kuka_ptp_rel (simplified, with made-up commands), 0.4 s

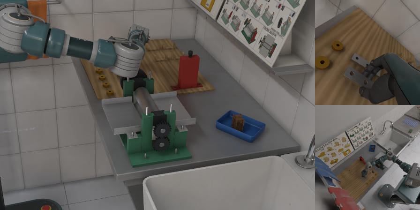R joints 75 16 -91 83 91 -49 -25, 517 148 897, -1 0 -100, 7 100 0, 21, tips 15 29 125, 23 65 125, 6 64 125, -10 41 57, -21 40 52. Torso joints 721. Base. Camera -19 -1477 1739, 33 79 -51, 93 -36 6

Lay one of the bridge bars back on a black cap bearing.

PTP_REL {A1 2.08, A2 7.30, A3 2.08, A4 7.35, A5 1.68, A6 -2.88, A7 0.19}
GRIP(6.1)
SET_ring({ring_x -0.3, ring_y 1.0, ring_z -0.7})
